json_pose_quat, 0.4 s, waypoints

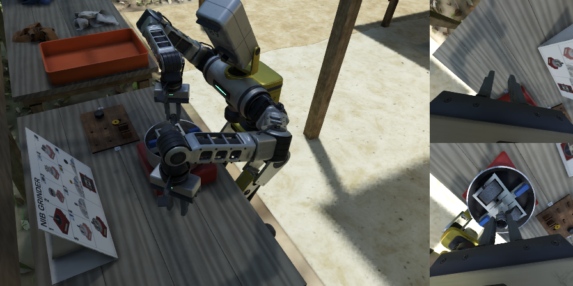R 335 48 263, 1 0 -100, 85 -53 1, 24. L 500 410 281, 0 0 -100, 58 -82 0, 30. Base. Camera 709 898 990, -40 -62 -68, -86 52 3
{"right": {"position": [0.335, 0.048, 0.263], "rotation": [0.002, 0.875, 0.485, 0.003], "gripper": 0.024}, "left": {"position": [0.500, 0.410, 0.281], "rotation": [0.001, 0.953, 0.302, 0.002], "gripper": 0.030}, "base": [0.000, 0.000, 0.000]}

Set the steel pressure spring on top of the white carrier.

{"right": {"position": [0.335, 0.048, 0.231], "gripper": 0.013}}
